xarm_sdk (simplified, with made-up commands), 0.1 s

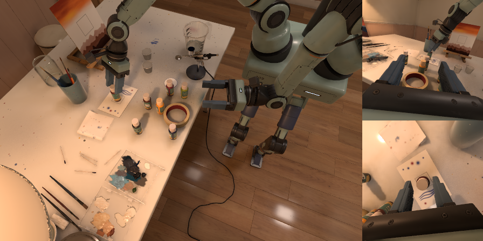R 321 -616 78, 35 -14 -93, -36 -93 0, 42. L 274 -275 147, 34 -94 0, -94 -34 0, 71. Camera 708 -182 713, -47 -20 -86, -39 92 0
right.set_servo_cartesian([321.2, -615.8, 77.5, 179.8, -21.8, -20.8])
right.set_gripper_position(382)
left.set_servo_cartesian([274.5, -274.7, 146.9, -127.7, -90.0, -122.4])
left.set_gripper_position(639)

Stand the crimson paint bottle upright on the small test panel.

right.set_servo_cartesian([319.2, -615.1, 86.5, 179.8, -21.9, -20.8])
right.set_gripper_position(445)
left.set_servo_cartesian([274.7, -274.7, 146.8, -163.9, -90.0, -86.3])
